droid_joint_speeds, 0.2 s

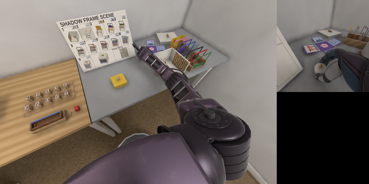R joints 48 33 -39 69 8 -69 110, 676 -319 19, 56 16 -81, 27 -96 0, 31, tips 13 17 105, 20 60 105, 6 60 105, -8 34 51, -18 33 47. Torso joints 595. Base. Camera 114 -31 501, 48 -22 -85, -42 -91 0

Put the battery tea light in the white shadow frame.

[0.05, 0.04, 0.03, 0.11, 0.05, -0.12, -0.06, 0.80, 0.000, 0.000, 0.000, 0.000, 0.000, 0.000, 0.000, 0.000, 0.000, 0.000, 0.002, -0.006, 0.000, 0.000, -0.005, 0.000, 0.000, 0.000, 0.00]
